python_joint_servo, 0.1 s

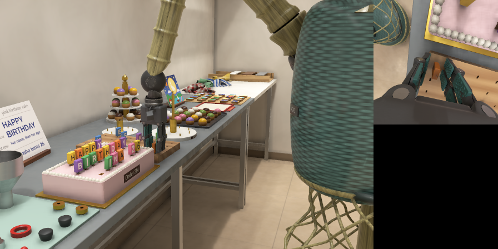R joints 141 7 -9 125 -1 -15 106, 584 -324 57, 0 0 -100, 90 -44 0, 34. Torso joints 655. Base. Camera 542 973 447, -5 -97 -23, -100 6 0
arm.servo_j([2.463, 0.126, -0.151, 2.181, -0.014, -0.268, 1.844])
arm.gripper.move(0.034)
torso.move(0.655)
base.move(0.000, 0.000, 0.000)

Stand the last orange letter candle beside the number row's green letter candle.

arm.servo_j([2.461, 0.126, -0.150, 2.181, -0.014, -0.268, 1.844])
arm.gripper.move(0.000)
